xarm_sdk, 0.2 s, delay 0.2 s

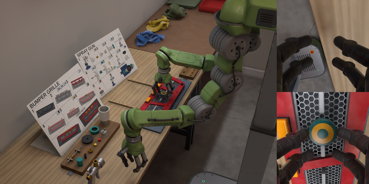R 447 -108 71, 0 0 -100, -100 0 0, 38, tips 18 -27 147, 18 27 147, -18 21 145, -18 -22 145. L 346 481 117, 0 0 -100, 96 -27 0, 29, tips 18 23 146, 18 -23 146, -18 -23 146, -18 23 146. Base. Camera -100 1379 1209, 35 -74 -58, -91 -42 0
right.set_servo_cartesian([446.6, -108.2, 71.5, 179.8, -0.1, -89.9])
right.set_gripper_position(256)
right.move_thumb(18.2, -26.8, 146.6)
right.move_index(18.4, 27.2, 146.6)
right.move_middle(-18.4, 21.5, 145.1)
right.move_ring(-18.4, -22.2, 145.4)
left.set_servo_cartesian([346.2, 481.1, 116.8, -180.0, 0.0, 74.5])
left.set_gripper_position(198)
left.move_thumb(18.4, 22.5, 146.3)
left.move_index(18.4, -22.9, 146.4)
left.move_middle(-18.4, -23.0, 146.3)
left.move_ring(-18.4, 22.8, 146.4)
base.move(0.0, 0.0, 0.0)

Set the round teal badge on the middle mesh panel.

right.set_servo_cartesian([446.2, -108.0, 60.2, 180.0, -0.1, -89.9])
right.set_gripper_position(153)
right.move_thumb(18.2, -22.1, 145.5)
right.move_index(18.4, 20.4, 144.9)
right.move_middle(-18.4, 21.6, 145.0)
right.move_ring(-18.4, -21.8, 145.3)
left.set_servo_cartesian([346.3, 481.2, 116.8, -180.0, 0.0, 74.5])
left.set_gripper_position(199)
left.move_thumb(18.4, 22.6, 146.3)
left.move_index(18.4, -23.8, 146.4)
left.move_middle(-18.4, -23.7, 146.7)
left.move_ring(-18.4, 23.5, 146.9)
